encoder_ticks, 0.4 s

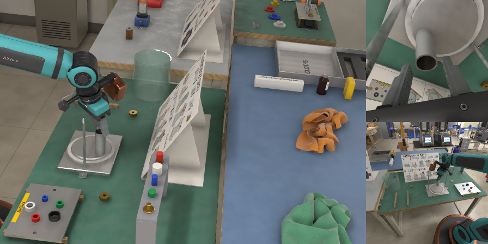R joints 4 -19 126 8 60 -32, 501 -2 882, 23 10 -97, -43 90 0, 44. Camera 334 -1427 1841, 24 80 -54, 97 -24 7
2089,1834,3480,2136,2734,1682,44

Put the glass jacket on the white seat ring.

2033,1838,3388,2125,2812,1744,24
